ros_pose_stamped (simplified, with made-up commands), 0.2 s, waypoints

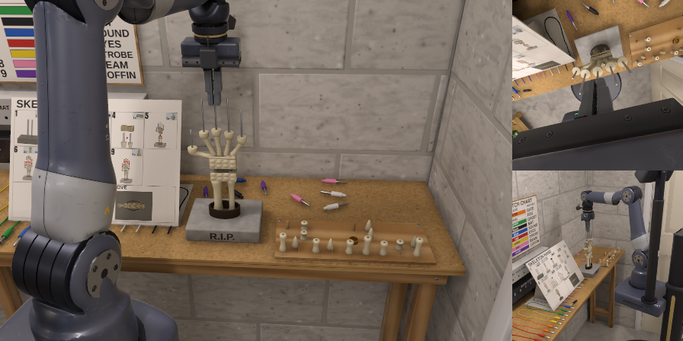R 503 -37 323, 0 0 -100, 25 -97 0, 3. Base. Camera -329 -404 674, 82 28 -50, 31 -95 -1
pose: {position: {x: 0.5032, y: -0.0365, z: 0.3228}, orientation: {x: 0.992, y: 0.124, z: 0.000, w: 0.001}}
gripper: {position: 0.0030}
base: {forward: 0.0000, left: 0.0000, turn_left: 0.000}

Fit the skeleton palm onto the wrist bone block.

pose: {position: {x: 0.5031, y: -0.0366, z: 0.3127}, orientation: {x: 0.992, y: 0.124, z: 0.000, w: 0.002}}
gripper: {position: 0.0001}
base: {forward: 0.0001, left: 0.0002, turn_left: 0.000}
